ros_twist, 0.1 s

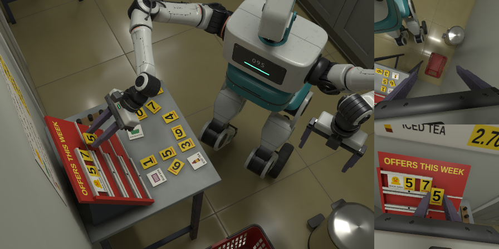R 689 -292 234, 68 -37 -63, -48 -88 0, 39. L 376 339 311, 0 0 -100, 0 100 0, 128. Camera 1073 293 1464, -42 -26 -87, -56 83 2

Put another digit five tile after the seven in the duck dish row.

right_twist: {linear: {x: 0.023, y: -0.067, z: 0.047}, angular: {x: -0.13, y: -0.21, z: -0.07}}
right_gripper: {position: 0.029}
left_twist: {linear: {x: 0.000, y: -0.001, z: 0.000}, angular: {x: 0.00, y: 0.00, z: 0.00}}
left_gripper: {position: 0.128}
